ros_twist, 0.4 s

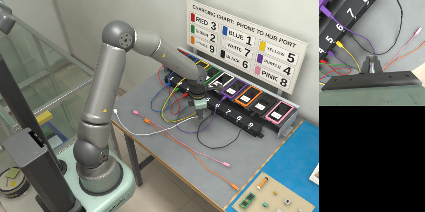R 517 -70 927, 6 -6 -100, -61 -79 1, 11. Base. Camera -172 -628 1879, 45 54 -71, 72 -69 -7

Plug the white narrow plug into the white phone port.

twist: {linear: {x: 0.206, y: 0.118, z: 0.004}, angular: {x: 0.00, y: 0.01, z: 1.12}}
gripper: {position: 0.000}
cmd_vel: {linear: {x: 0.000, y: 0.000}, angular: {z: 0.000}}
